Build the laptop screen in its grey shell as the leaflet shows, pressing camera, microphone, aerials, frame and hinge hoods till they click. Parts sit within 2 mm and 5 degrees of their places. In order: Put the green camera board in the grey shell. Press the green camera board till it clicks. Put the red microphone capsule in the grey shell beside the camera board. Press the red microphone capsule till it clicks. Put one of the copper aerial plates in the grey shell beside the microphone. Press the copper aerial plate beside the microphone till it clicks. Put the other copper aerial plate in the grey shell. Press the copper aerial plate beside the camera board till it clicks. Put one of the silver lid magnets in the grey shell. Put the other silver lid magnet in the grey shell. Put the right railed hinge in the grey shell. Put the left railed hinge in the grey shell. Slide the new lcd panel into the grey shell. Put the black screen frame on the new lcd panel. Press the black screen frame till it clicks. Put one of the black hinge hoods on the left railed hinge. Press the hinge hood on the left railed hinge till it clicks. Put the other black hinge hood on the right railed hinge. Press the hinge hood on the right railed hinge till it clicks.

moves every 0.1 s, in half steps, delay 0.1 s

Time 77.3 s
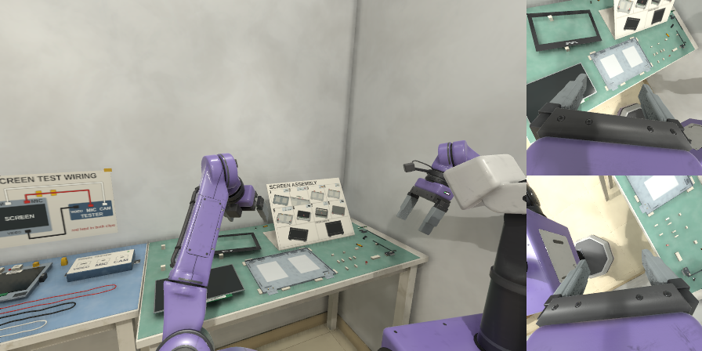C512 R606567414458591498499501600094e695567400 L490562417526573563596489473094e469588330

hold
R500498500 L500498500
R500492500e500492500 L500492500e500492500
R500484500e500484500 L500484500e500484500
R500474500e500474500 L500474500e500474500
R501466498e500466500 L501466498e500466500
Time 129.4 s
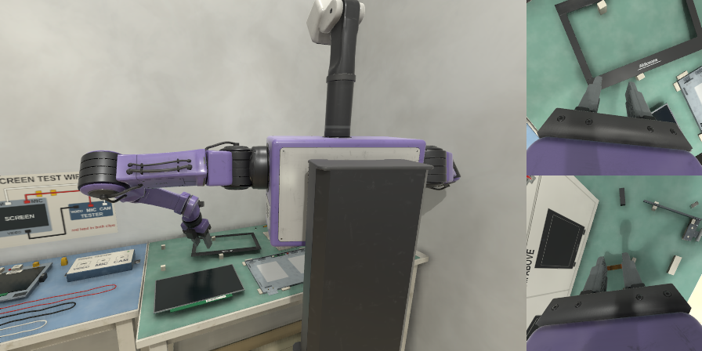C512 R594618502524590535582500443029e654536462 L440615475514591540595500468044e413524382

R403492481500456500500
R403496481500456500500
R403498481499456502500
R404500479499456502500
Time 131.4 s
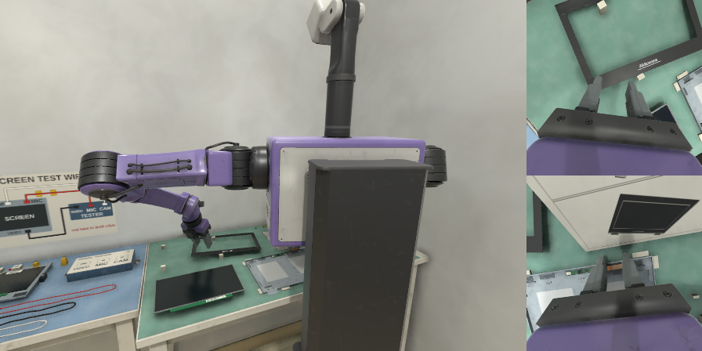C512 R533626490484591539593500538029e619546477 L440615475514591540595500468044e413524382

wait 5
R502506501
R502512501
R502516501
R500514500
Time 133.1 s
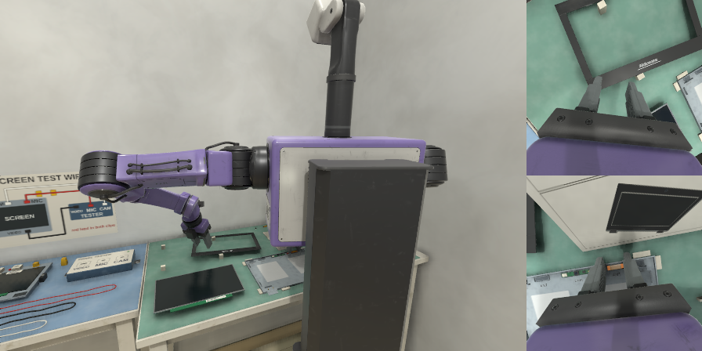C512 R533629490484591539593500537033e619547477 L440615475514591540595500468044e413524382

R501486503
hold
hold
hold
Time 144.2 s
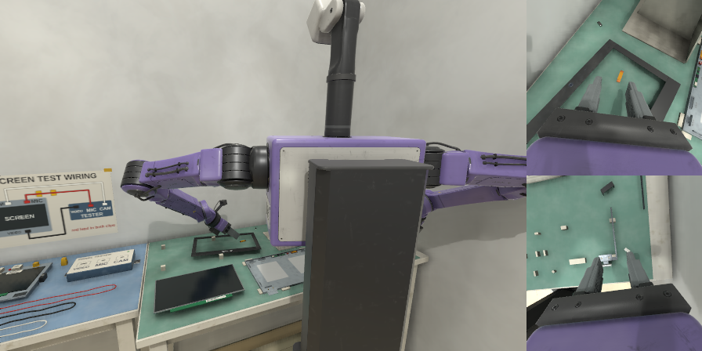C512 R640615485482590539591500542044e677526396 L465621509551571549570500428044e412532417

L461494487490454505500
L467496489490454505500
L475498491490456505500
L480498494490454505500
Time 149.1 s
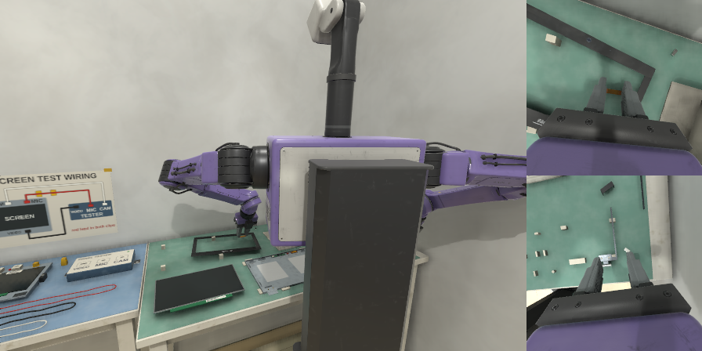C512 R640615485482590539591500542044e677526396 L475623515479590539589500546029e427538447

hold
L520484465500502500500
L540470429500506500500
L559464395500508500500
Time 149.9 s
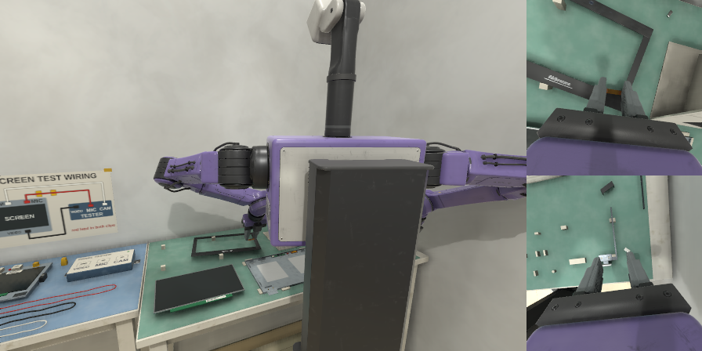C512 R640615485482590539591500542044e677526396 L489618491482589541591500541029e425536445

L550522413498506499500
L537526434
L529528447500504500500
L519528467
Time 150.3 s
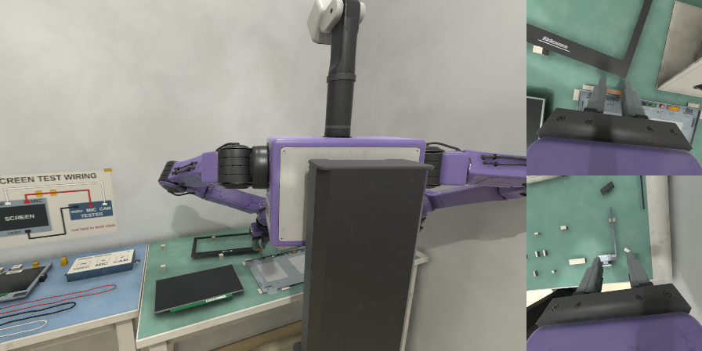C512 R640615485482590539591500542044e677526396 L496622479483590541592500538029e428540448

L512528481
L504520493
L501514498
hold
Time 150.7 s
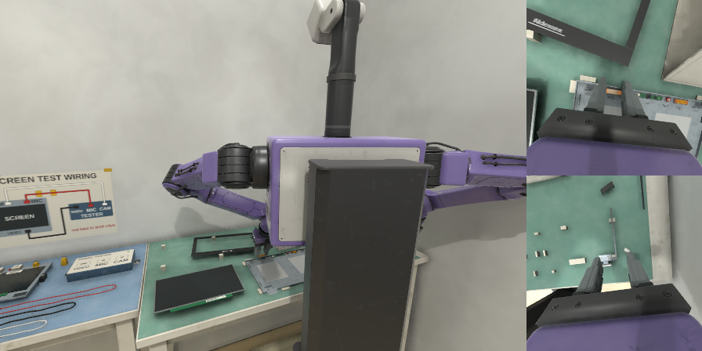C512 R640615485482590539591500542044e677526396 L498626476483589541593500538029e430543449

hold
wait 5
L500506500
L499514502499502502500
L500516500
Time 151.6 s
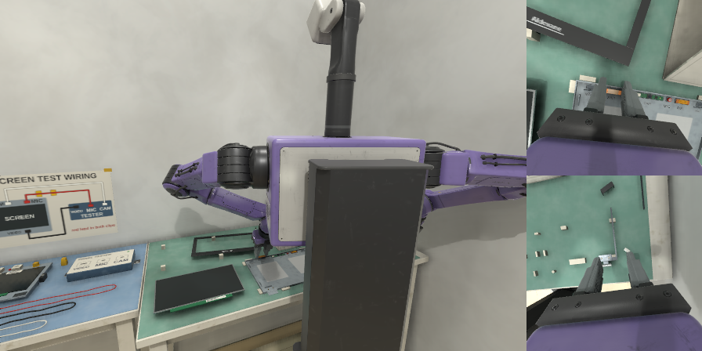C512 R640615485482590539591500542044e677526396 L498626476483590541593500538029e430543449

L499514502
L500508500
L500504500498500499510
L500500500501500498504
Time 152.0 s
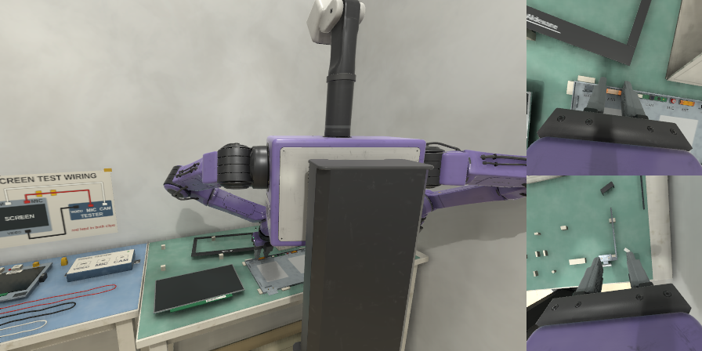C512 R640615485482590539591500542044e677526396 L498629476483590541593501537029e431544449

L500500500
L500500500500500500500
hold
L500492500
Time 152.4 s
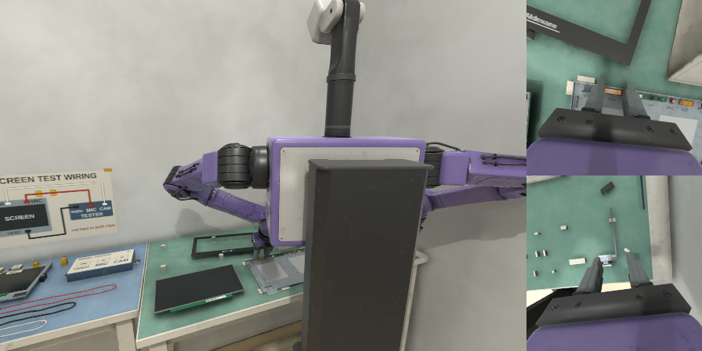C512 R640615485482590539591500542044e677526396 L498629476483590541593500537033e431544449

L499484502
L499484502
L499490502
hold
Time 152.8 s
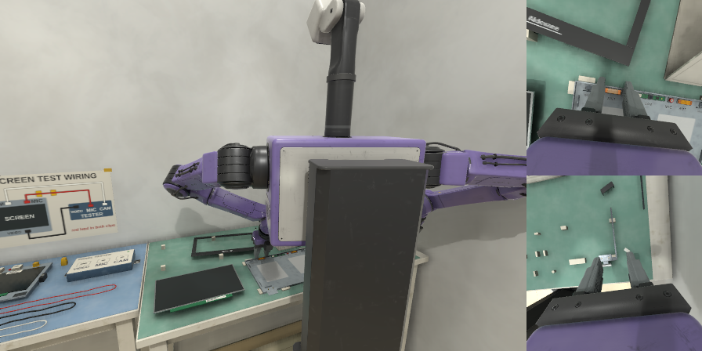C512 R640615485482590539591500542044e677526396 L498627477483590541593500537033e430543449

hold
L500500500500500500467
hold
hold
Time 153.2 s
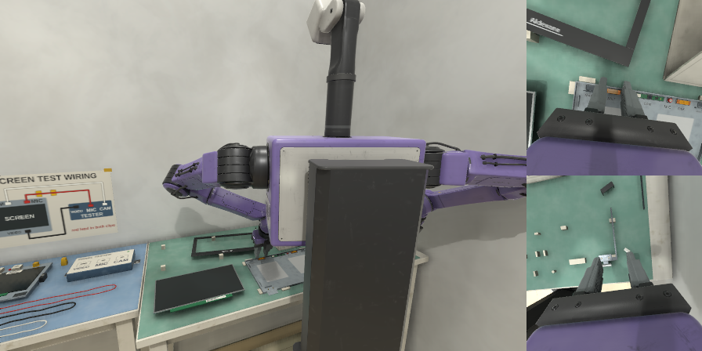C512 R640615485482590539591500542044e677526396 L498626477483590541593500537000e430543449

hold
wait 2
L500506500
L500510500
L500514500
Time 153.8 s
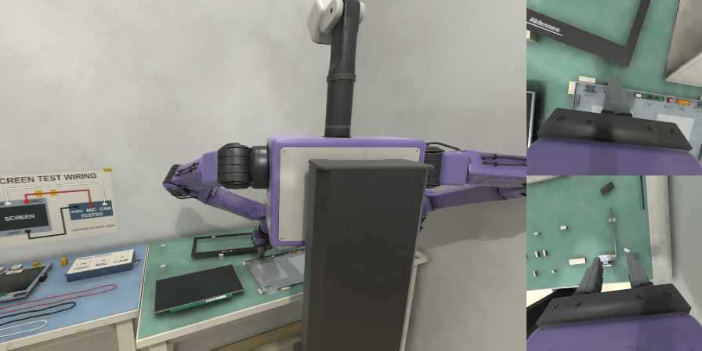C512 R640615485482590539591500542044e677526396 L498627477483590541593501537000e430543449

L500514500
L500514500
L500516500
L498516499
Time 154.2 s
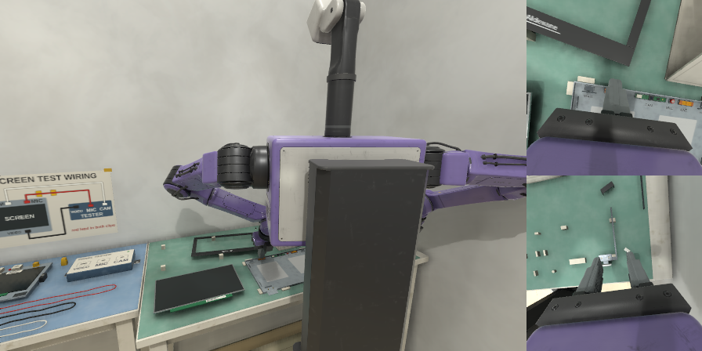C512 R640615485482590539591500542044e677526396 L498628477483590541593500537000e431544449

hold
hold
L499490502
L496466507
L480448532503506499500
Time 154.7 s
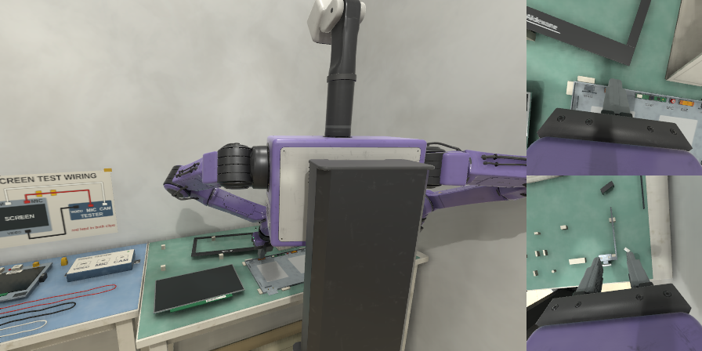C512 R640615485482590539591500542044e677526396 L498627477483590541593501537000e430543449

L460442563506512502500
L447452592510518504500
L441462612510520504530
L447476625511522502500
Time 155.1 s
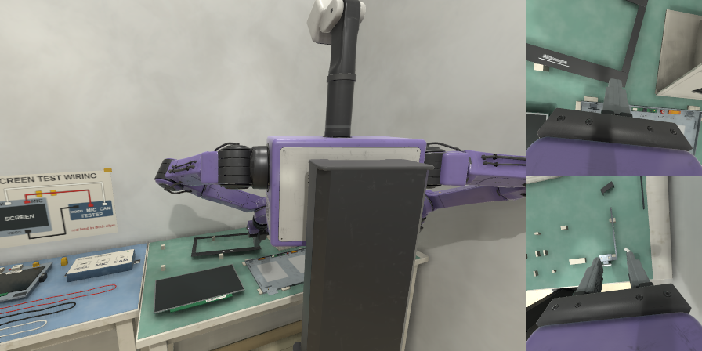C512 R640615485482590539591500542044e677526395 L490618490486588546596501529000e424536444

L458484634511522502500e490490489
L473492637512522503500
L485498640512522503500
L497502640512522500500
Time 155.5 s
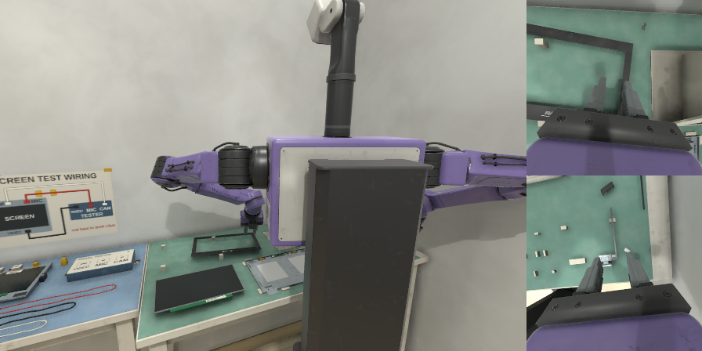C512 R640615485482590539591500542044e677526395 L484616513491584553599501516030e424534444

L508506640512522500500
L517510634512522500500
L525516625510520499500
L526518604507516500500
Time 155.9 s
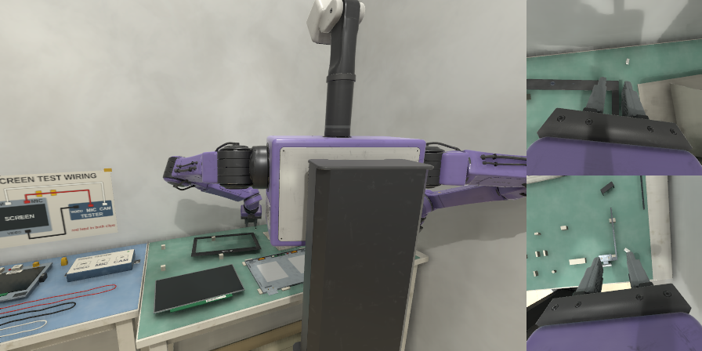C512 R640615485482590539591500542044e677526395 L486618536497581558600501504030e432536453

L526516585507512500500
L523518562
L519518545504506500500
L513516525503504499500
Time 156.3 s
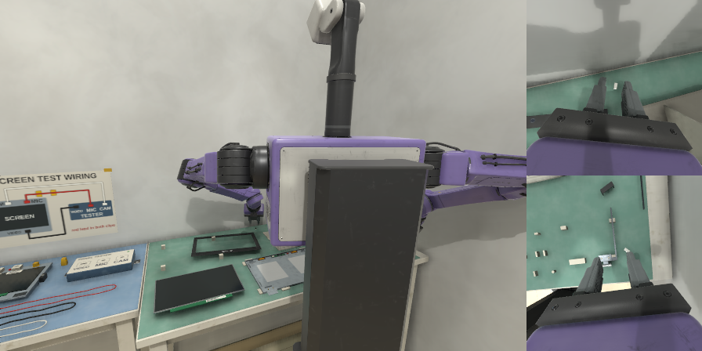C512 R640615485482590539591500542044e677526396 L490621549501580561600501498030e440539459

L507510511
hold
hold
hold
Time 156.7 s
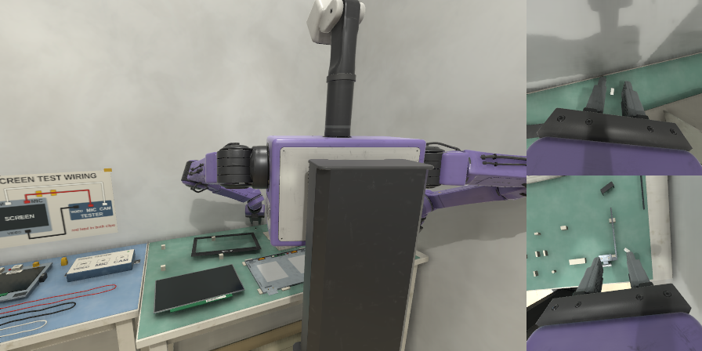C512 R640615485482590539591500542044e677526396 L491622550502579561600500497030e441540460

L502516501500500500486
L502530501
L503536502
L502530501
L502522501
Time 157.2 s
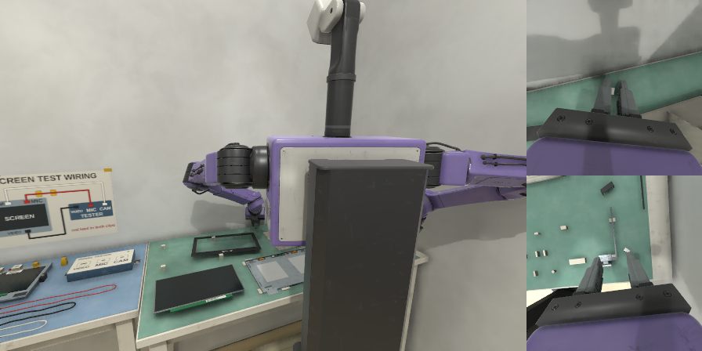C512 R640615485482590539591500542044e677526396 L491627551502579561600500497016e443543460

L498516499
L500508500
hold
hold
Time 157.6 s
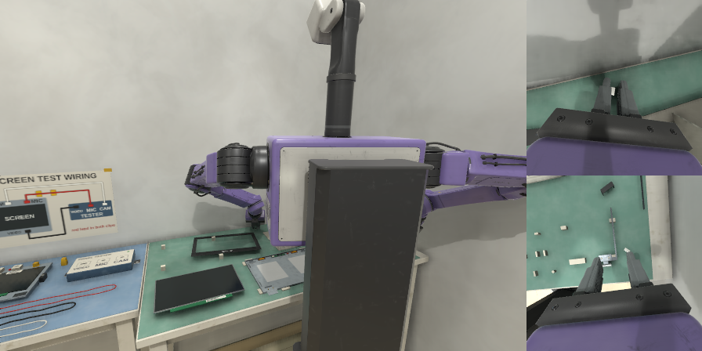C512 R640615485482590539591500542044e677526396 L491629550501579561600500497016e444544460

hold
L500500500500500500491
hold
hold
hold
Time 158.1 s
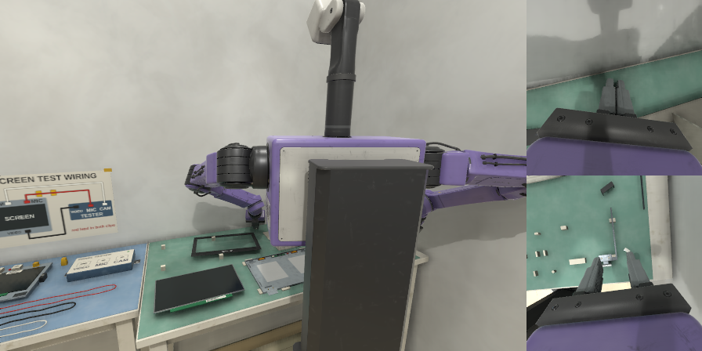C512 R640615485482590539591500542044e677526396 L491629550501579561600500497006e444544460

L500498500
L500492500500500500497
L500480500
L500466500
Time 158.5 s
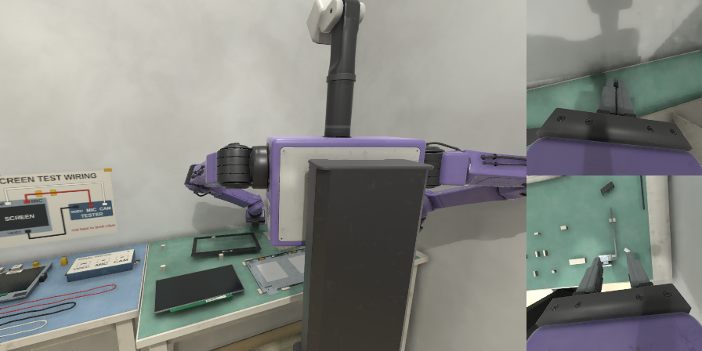C512 R640615486482590539591500542044e677526396 L491628550501579561600500497006e444543460

L500462500500500500507
L500470500
L500484500
L500494500
